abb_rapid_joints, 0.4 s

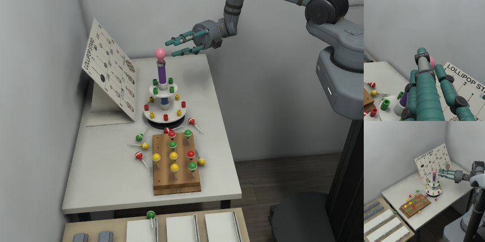R joints 62 -24 71 95 57 116 83, 628 -151 297, 67 73 11, 17 -29 94, 36. Torso joints 846. Base. Camera 522 1007 906, 6 -77 -63, -100 -4 -4
MoveAbsJ [61.5,-23.5,71.1,95.3,57.1,116.5,83.2], vmax, fine, tool0;
g_MoveTo 35.7;
Set_torso [846.3];
Set_base [0.0,0.0,0.0];

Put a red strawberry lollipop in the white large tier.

MoveAbsJ [62.1,-24.0,60.3,105.9,62.4,104.0,74.0], vmax, fine, tool0;
Set_base [0.0,-0.1,0.0];
